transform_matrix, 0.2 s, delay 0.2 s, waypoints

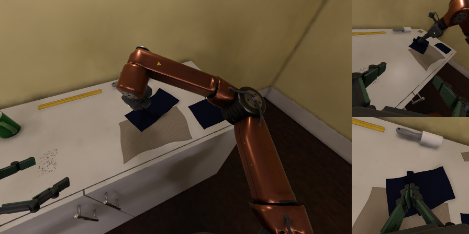R 788 -88 920, 51 -8 -85, 36 -88 30, 3. L 586 227 985, 53 -66 -53, -76 -65 6, 138. Camera 305 -33 1394, 57 -28 -77, -43 -90 0
right matrix: 0.778 0.363 0.514 0.788 0.465 -0.882 -0.081 -0.088 0.424 0.302 -0.854 0.920; gripper: 0.003
left matrix: 0.383 -0.759 0.527 0.586 -0.370 -0.649 -0.665 0.227 0.846 0.059 -0.529 0.985; gripper: 0.138

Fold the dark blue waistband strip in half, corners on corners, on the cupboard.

right matrix: 0.779 0.366 0.509 0.777 0.468 -0.879 -0.084 -0.061 0.417 0.304 -0.857 0.896; gripper: 0.006
left matrix: 0.379 -0.761 0.526 0.586 -0.373 -0.646 -0.666 0.227 0.847 0.057 -0.529 0.985
